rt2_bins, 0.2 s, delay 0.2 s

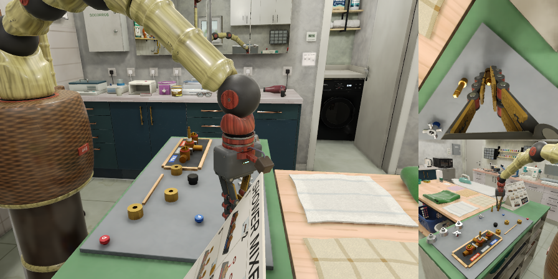R 758 -306 937, 0 -1 -100, -75 -66 0, 9. Base. Camera 778 -817 1307, -14 93 -33, 99 14 -2

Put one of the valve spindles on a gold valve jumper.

0 114 154 140 128 128 124 243 128 128 128
